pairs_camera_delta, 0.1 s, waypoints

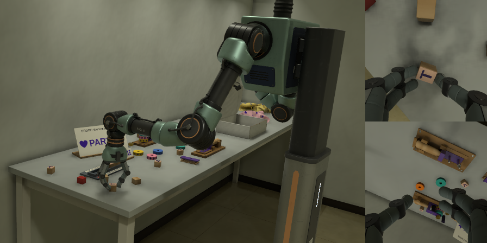R 160 -99 1955, -37 79 49, -16 46 -87, 38, tips 0 -28 146, 12 27 147, -12 27 147. L -249 226 1431, -9 97 22, 89 -3 45, 23, tips 0 21 145, 12 -20 146, -12 -19 147. Base. Camera 1346, 8 -97 -22

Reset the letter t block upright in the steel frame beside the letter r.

R: position x=+0 y=+0 z=+1 rotation rx=-0.6 ry=-0.1 rz=-0.4 grip=+1 thumb thumb_x=+0 thumb_y=-1 thumb_z=+1 index index_x=+0 index_y=+0 index_z=+0 middle middle_x=+0 middle_y=+0 middle_z=+0 | L: position x=+0 y=+0 z=+1 grip=-8 thumb thumb_x=+0 thumb_y=-6 thumb_z=-2 index index_x=+0 index_y=+4 index_z=-1 middle middle_x=+0 middle_y=+5 middle_z=-1 | base forward=+0 left=+0 turn_left=+0.0
